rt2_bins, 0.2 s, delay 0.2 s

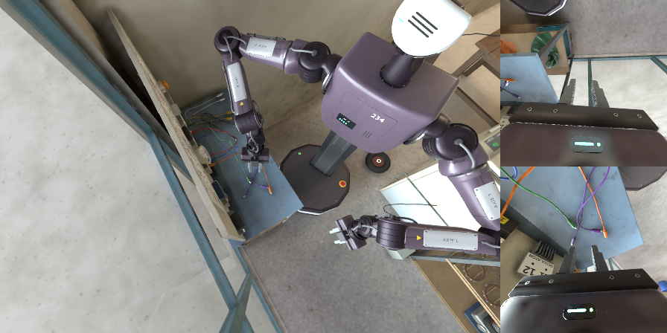R 387 -223 141, 26 18 -95, -59 81 -1, 30. L 407 198 147, 26 -14 -96, 48 88 0, 30. Base. Camera 620 -10 1125, -22 -23 -95, -63 77 -4

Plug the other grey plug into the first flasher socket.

0 103 95 121 135 122 170 213 128 128 128 128 128 128 186 128 128 128
